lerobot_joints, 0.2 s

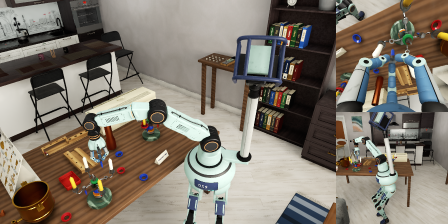R joints 71 41 58 9 78 7, 207 -588 295, -1 0 -100, 18 -98 0, 13, tips 0 -13 146, 14 8 146, -13 7 146. Torso joints 236. Base. Camera 1118 116 1230, -82 -25 -52, -26 96 -6
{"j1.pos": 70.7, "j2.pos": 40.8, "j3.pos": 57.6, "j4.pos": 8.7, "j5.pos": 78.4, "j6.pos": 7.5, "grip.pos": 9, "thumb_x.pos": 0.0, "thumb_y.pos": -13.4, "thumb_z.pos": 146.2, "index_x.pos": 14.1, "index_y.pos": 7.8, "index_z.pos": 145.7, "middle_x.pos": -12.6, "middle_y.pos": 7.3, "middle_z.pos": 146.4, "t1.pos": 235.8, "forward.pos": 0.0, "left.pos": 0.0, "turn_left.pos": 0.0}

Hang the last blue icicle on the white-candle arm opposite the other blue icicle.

{"j1.pos": 70.2, "j2.pos": 42.1, "j3.pos": 62.1, "j4.pos": 9.1, "j5.pos": 72.5, "j6.pos": 3.4, "grip.pos": 0, "thumb_x.pos": 1.0, "thumb_y.pos": -2.4, "thumb_z.pos": 141.0, "index_x.pos": -2.3, "index_y.pos": -2.0, "index_z.pos": 136.5, "middle_x.pos": 2.6, "middle_y.pos": 0.0, "middle_z.pos": 138.3, "t1.pos": 235.8, "forward.pos": 0.0, "left.pos": 0.0, "turn_left.pos": 0.0}
